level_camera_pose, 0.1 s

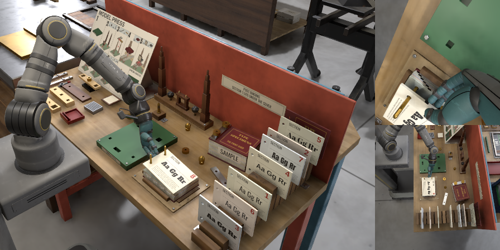R -83 819 931, 53 15 -84, -7 99 13, 10, tips 13 29 104, 18 50 106, 5 53 105. Base. Camera 1765, 2 60 80, 100 -3 0
R479705483553515416493599513010t500500500i500500500m500500500 B500500500

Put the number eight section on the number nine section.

R478697485554516417500598519009t500501501i500499500m500497500
